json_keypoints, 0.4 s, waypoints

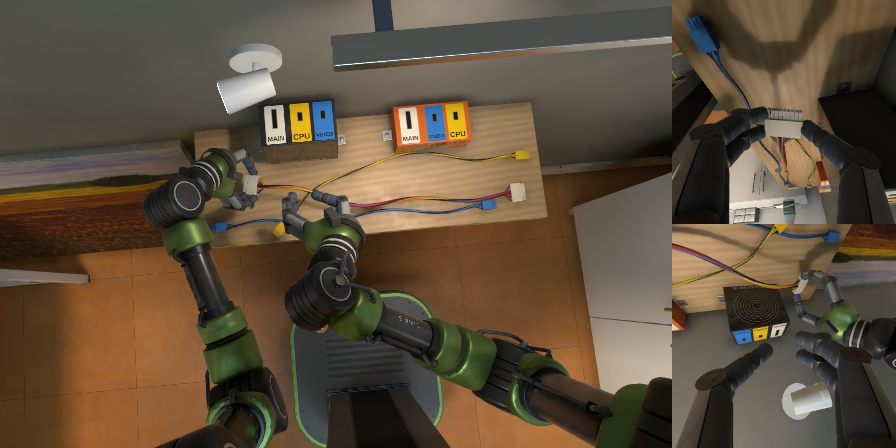R 413 112 1086, 64 36 -68, -27 93 24, 25, tips 0 -21 145, 12 20 147, -12 20 147. L 485 230 926, 0 -33 -94, 96 -26 9, 34, tips 0 26 144, 12 -25 146, -12 -26 147. Base. Camera 254 75 1952, 13 -1 -99, -9 -100 0
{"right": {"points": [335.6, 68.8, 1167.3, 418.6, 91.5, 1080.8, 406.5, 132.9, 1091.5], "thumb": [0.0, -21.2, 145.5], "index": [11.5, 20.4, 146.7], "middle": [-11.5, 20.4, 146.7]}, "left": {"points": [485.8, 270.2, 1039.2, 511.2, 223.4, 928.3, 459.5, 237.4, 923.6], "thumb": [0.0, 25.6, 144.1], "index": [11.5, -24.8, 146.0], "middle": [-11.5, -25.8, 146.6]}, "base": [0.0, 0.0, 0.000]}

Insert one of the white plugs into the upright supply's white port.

{"right": {"points": [328.0, 76.8, 1162.9, 412.5, 98.6, 1077.6, 401.1, 140.4, 1088.7], "thumb": [0.0, -21.4, 145.5], "index": [11.5, 20.7, 146.8], "middle": [-11.5, 20.7, 146.8]}, "left": {"points": [464.6, 271.6, 1054.1, 489.7, 193.6, 964.3, 451.7, 198.6, 957.8], "thumb": [0.0, 0.9, 134.2], "index": [11.5, -3.9, 139.1], "middle": [-11.5, -2.9, 138.6]}}
